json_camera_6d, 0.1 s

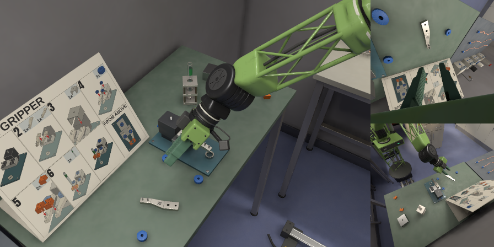R -44 91 891, -61 72 33, -5 39 -92, 32. Base. Camera 844, -1 -68 -73
{"arm": {"position": [-0.044, 0.091, 0.891], "rotation": [0.788, 0.580, 0.206, -0.047, 0.390, -0.920], "gripper": 0.032}, "base": [0.000, 0.000, 0.000]}

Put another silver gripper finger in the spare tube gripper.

{"arm": {"position": [-0.047, 0.112, 0.883], "rotation": [0.870, 0.459, 0.180, -0.010, 0.381, -0.924], "gripper": 0.032}, "base": [0.000, 0.000, 0.000]}
